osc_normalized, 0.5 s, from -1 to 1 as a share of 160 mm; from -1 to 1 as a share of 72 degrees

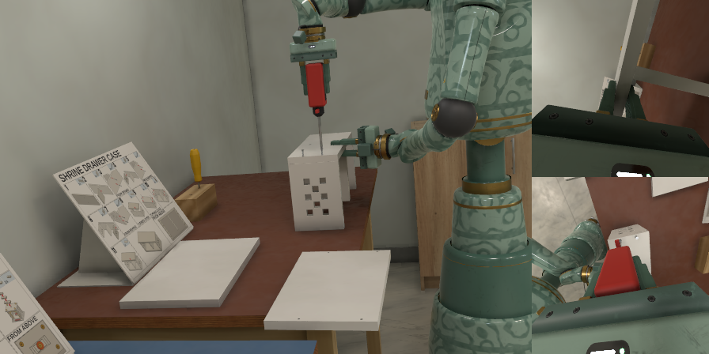R 421 126 1168, 1 0 -100, 100 -7 1, 42. L 393 -11 992, 95 -31 1, 0 -2 -100, 17. Base. Camera 302 1728 1297, 16 -96 -21, -98 -14 -11

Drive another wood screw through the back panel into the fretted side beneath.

[0.000, 0.001, -0.014, 0.000, 0.000, 0.000, 0.42, 0.000, 0.000, 0.000, 0.000, 0.000, 0.000, 1.00, 0.000, 0.000, 0.000]
